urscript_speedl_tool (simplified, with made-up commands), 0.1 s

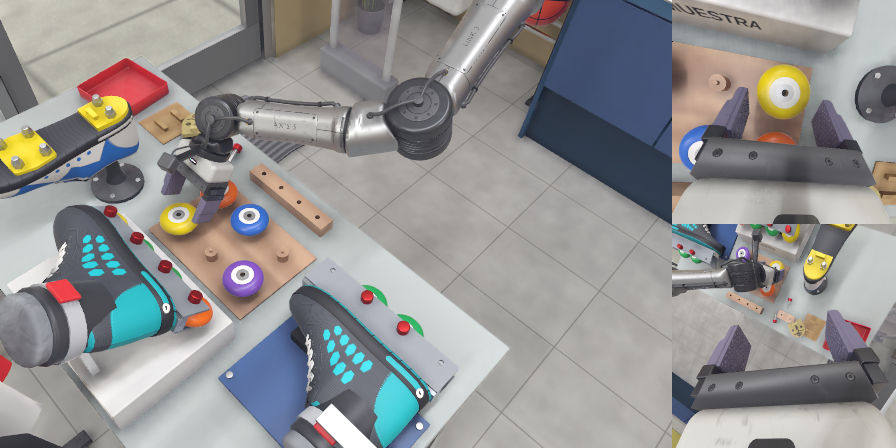R -255 473 943, -6 72 -69, -98 7 16, 94. L -221 806 662, -40 82 -41, -72 0 70, 79. Camera 865, 4 79 61, 100 -6 0

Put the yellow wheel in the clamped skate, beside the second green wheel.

right: speedl(in_tool([0.000, 0.000, 0.000, 0.00, 0.00, 0.00]), a=5)
right: rq_move(0)
left: speedl(in_tool([-0.022, -0.005, 0.082, 0.00, 0.00, 0.00]), a=5)
left: rq_move(41)
